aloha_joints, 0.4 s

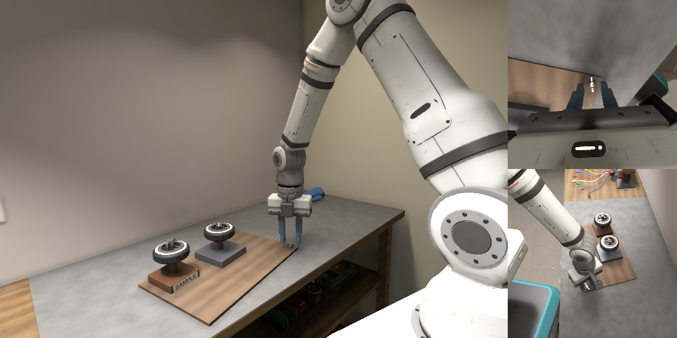R joints -2 27 122 0 31 -134, 494 13 33, -1 0 -100, -71 -71 0, 31. Torso joints 355. Camera -98 412 362, 88 -44 -18, -45 -89 -4
[-0.028, 0.471, 2.137, 0.009, 0.543, -2.333, 0.29, 0.355]

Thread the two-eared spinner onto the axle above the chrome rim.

[-0.027, 0.500, 2.140, 0.009, 0.509, -2.334, 0.29, 0.355]
